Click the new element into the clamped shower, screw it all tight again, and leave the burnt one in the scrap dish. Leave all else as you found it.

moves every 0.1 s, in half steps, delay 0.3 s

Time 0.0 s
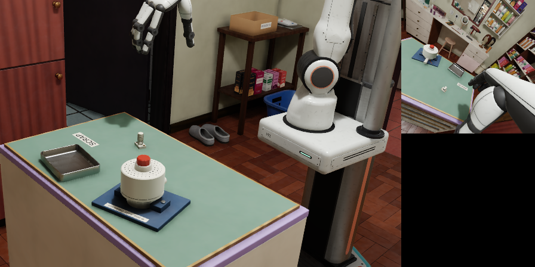C524 R481593617499600500422500437136t521485675i530648677m506649678r482650673l460647646e607524645

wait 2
Ri501500500m501500500r500485502l500497502
Ri503500500m502500500r501441491l502469509
Ri503500500m503500500r502417458l509424494
Rr503431425l510414454
Rr502469435l506446436
Rl501487452
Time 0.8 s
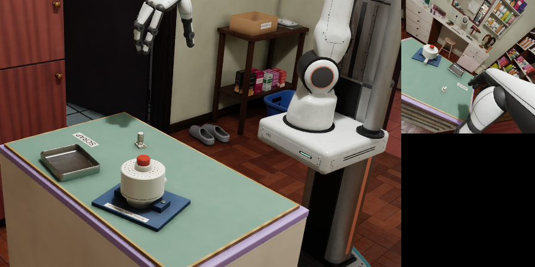C524 R481593617499600500422500437136t521485675i532648677m507649678r483607670l462626654e607524645

Rr501500492l499502479
Ri501498501r501500497l501502491
R504500488t500506501i501491501m500494500
R507502469t500511502i500486501m500488500
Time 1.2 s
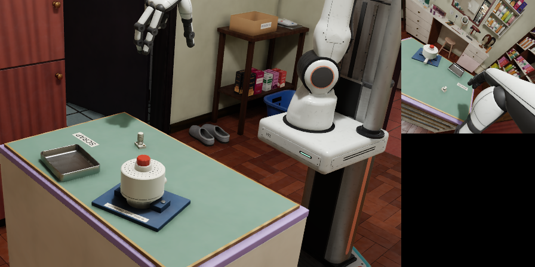C524 R481593617499600500422500437136t521484675i533648677m509649678r485557596l469555591e607524645

R514504445t500512501i500488500m500488500
R520504421500502500500t500513500i500490499m500488500
R523504407t500510500i500489500m500488500
R523506402t500511500i500488500m500488500
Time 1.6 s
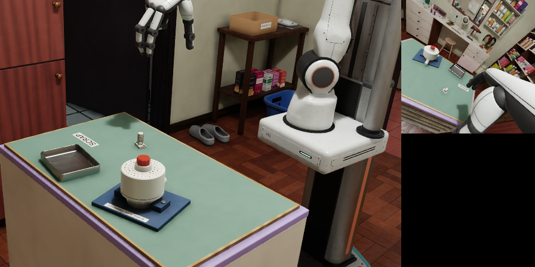C524 R482593614500600500422500437129t521490676i534638679m509643678r486557594l470556585e607524645

R524506404t500512500i500487500m500488500
R524506404t500510500i500488500m500488500
R524506404498502501500t500510500i500488500m500488500
R523508402t500510500i500488500m500488500
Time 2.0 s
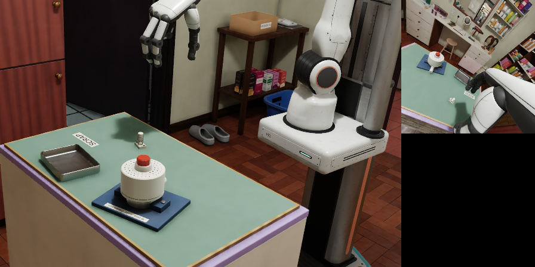C524 R487595592500600501421501438095t521507677i533622678m509625678r486557594l470556584e608524647

R523506400t500510500i500488500m500488500
R523504402t500510500i500495500m500489500
R525506402498502501500t500510500i500496500m500495500
R524506404t500499500m500499500
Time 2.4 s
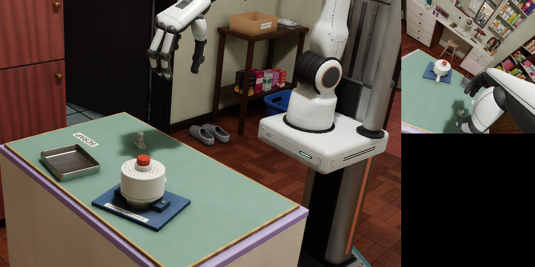C524 R493597571500600501421501439066t521520677i534606678m509609678r486557594l470556584e604524648

R522508405t501509498i500493499m500494498r500501498l500500498
R524506404t500502500i500499500m500498500r499500500l500499500
R524506404t500506499i500498499m500498499l501500500
R524506404497502499500t500513498i499495499m500495499r500500497l501501498
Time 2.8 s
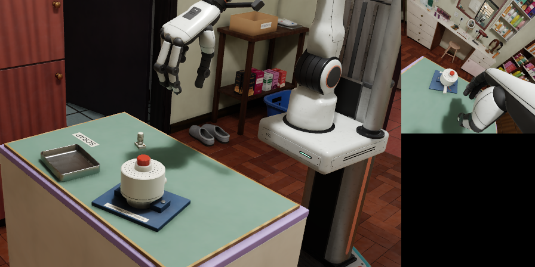C524 R498598549500600501420501440052t521528677i533600678m509602678r486557594l470556584e598524643

R520506416t499500500i500502500m500501500r500500501l500500501
R516504431r500500501
R512502454496500501500
R507500475m500501501
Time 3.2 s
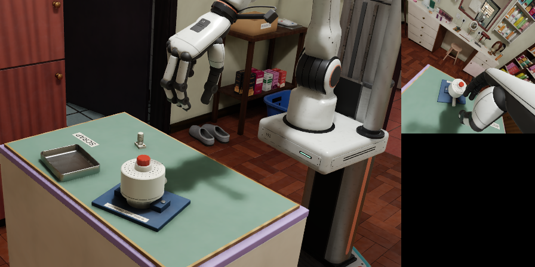C524 R504600527500600501419501441035t522539675i533595677m509596676r486557592l470556583e590525634

R503498490
R500498500
hold
hold
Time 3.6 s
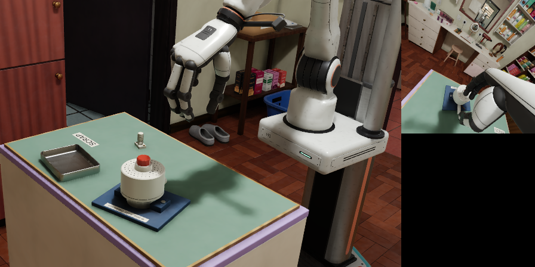C524 R506601518500600501419500441046t521533676i534599678m509600678r486557594l469555585e587526627

hold
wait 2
R502496506
hold
hold
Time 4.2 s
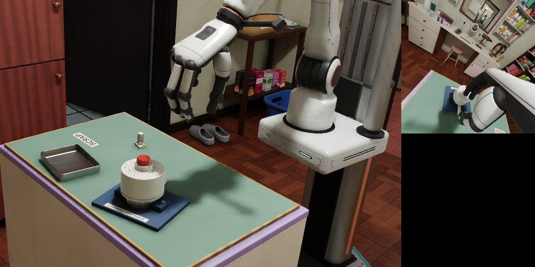C524 R506601518500600500419500441046t521533676i534600678m509600678r486557594l469555585e587526627

R499498503
hold
B501500500
B510500500
B525500500
Rt501500500 B541500500
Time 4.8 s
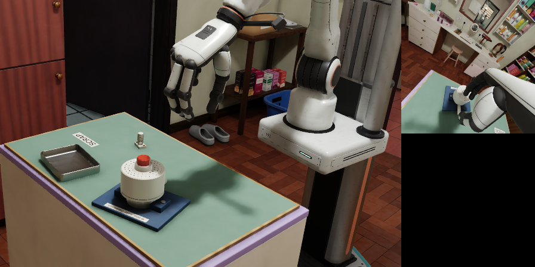C524 R506600518500600500419500441046t521533676i534600678m509600678r486557594l469555585e587526627

B550500500
B550500501
B544500501
B533500500
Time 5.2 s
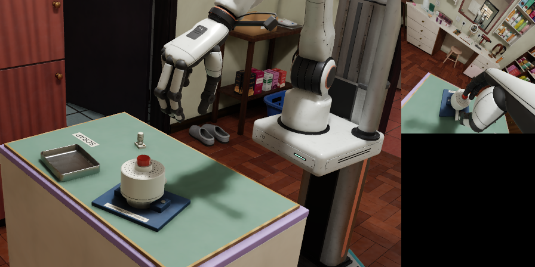C524 R499600512499600499419499441046t521533676i534600678m509600678r486557594l469555585e580526621

B517500500
hold
hold
hold
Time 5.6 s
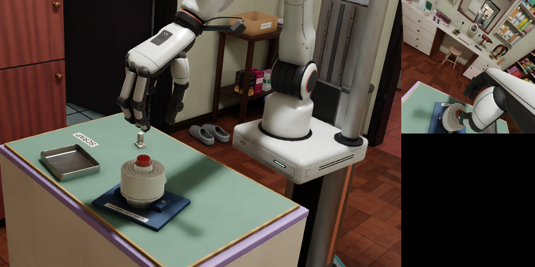C524 R483601499500600500419500441046t521533676i534600678m509600678r486557594l469555585e564526609

hold
hold
hold
hold
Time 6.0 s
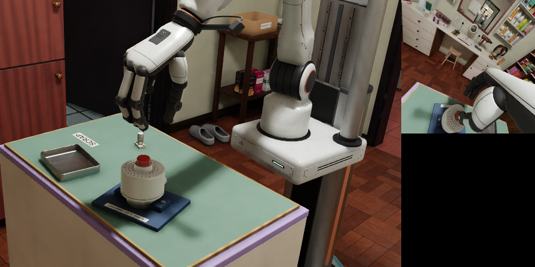C524 R483600499500600500420500441046t521533676i534600678m509600678r486557594l469555585e564526608

R495512509500506500500
R487530516500512500500
R478550522500520500500
R474560526500526500500
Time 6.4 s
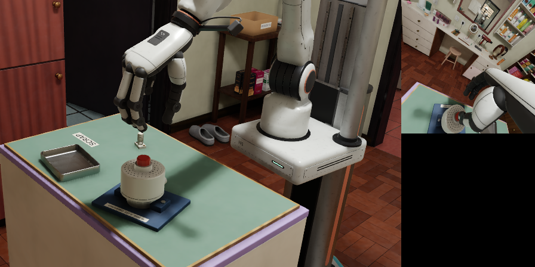C524 R482600499500600500419500441046t521533676i534600678m509600678r486557594l469555585e564526608

R477558524500524500500
R482542520501518502500
R489526515501512502500
R495516509500510500500
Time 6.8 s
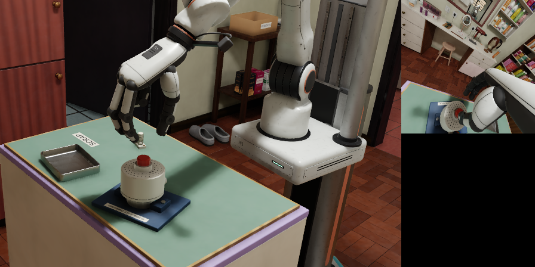C524 R479609502500600500413500451046t521533676i534600678m509600678r486557594l469555585e562527606

R498506505500526500500
R501500502501546502500
R501498502501566502500
R500498500503580501500
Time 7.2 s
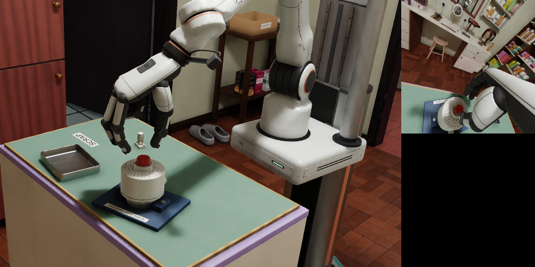C524 R475618505501600500407500463046t521533676i534600678m509600678r486557594l469555585e561527605

R500498500503584501500
R502498499502586499500
R503498501502584499500
R500500500504582499500
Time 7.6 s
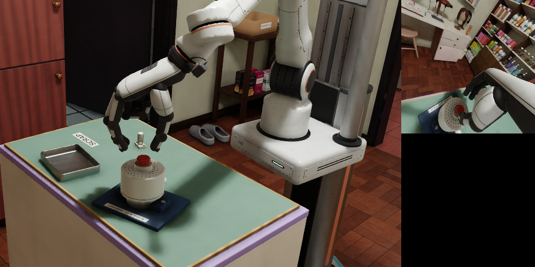C524 R475618506500600499400500501046t521533676i534600678m509600678r486557594l469555585e558531596

R500500500504578499500
R501500502501570497500
R501500504501564497500
R501500504501554497500
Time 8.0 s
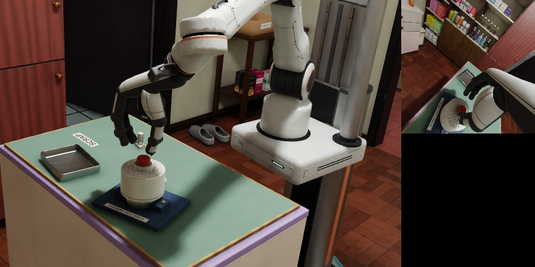C524 R475618505499600499426500568046t521533676i534600678m509600678r486557594l469555585e551542578

R503504501501540497500
R501502502499524498500
R501502502499510498500
hold
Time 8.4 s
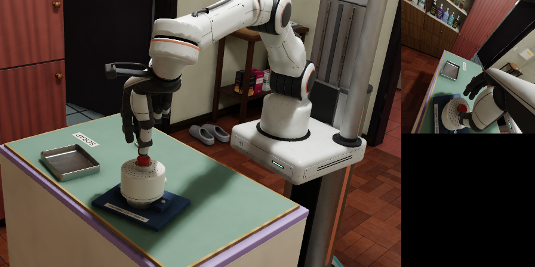C524 R475618505499600500463500593046t521533676i534600678m509600678r486557594l469555585e542556566

hold
R501498502
hold
hold
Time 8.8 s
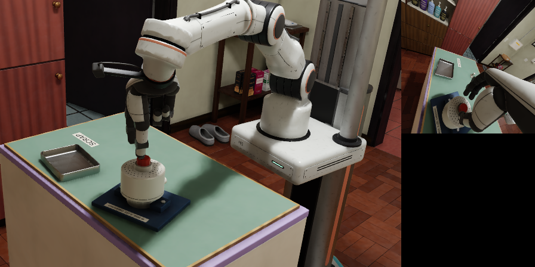C524 R475618505500600500478500598046t522533676i534600678m509600678r486557594l469555585e539561563

R509510507500502500500t500501501i500499501m500498500
R516524509500506500500t500502500i500500501l501500499
R513530506500510500500t500510498i500496499m500495498r500501497l501501497
R506528504500514500500t500501500i500499500m501500500r500501500l501500500
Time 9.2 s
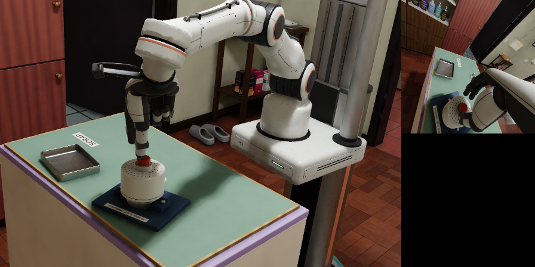C524 R475618505500600500478500598046t522533676i534600678m509600678r486557594l469555585e539561563

R501520504500514500500m500501500r500500501l500500501
R500510504500508500500t500496501m500502501
R500502504500504500500
hold
